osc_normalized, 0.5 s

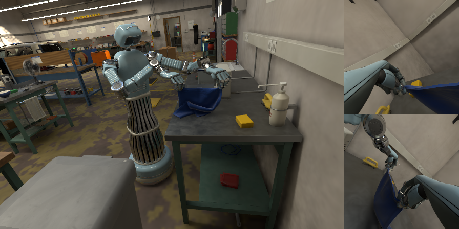R 554 104 1061, 21 5 -98, 95 22 22, 0, tips 16 80 125, 24 95 127, 6 94 127, -11 90 122, -28 93 106. L 744 278 1062, 30 -6 -95, -94 18 -30, 0, tips 15 -79 126, 22 -94 127, 6 -94 127, -11 -90 122, -28 -93 106. Camera 1452 -525 1417, -77 46 -44, 56 82 -12

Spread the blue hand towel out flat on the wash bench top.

[0.276, -0.405, 0.534, 0.045, -0.163, 0.126, 0.99, 0.000, 0.000, 0.000, 0.000, 0.000, 0.000, 0.000, 0.000, 0.000, 0.000, 0.000, 0.000, 0.000, 0.000, 0.000, 0.232, -0.379, 0.535, -0.059, -0.248, -0.070, 1.00, 0.000, 0.000, 0.000, 0.000, 0.000, 0.000, 0.000, 0.000, 0.000, 0.000, 0.000, 0.000, 0.000, 0.000, 0.000]
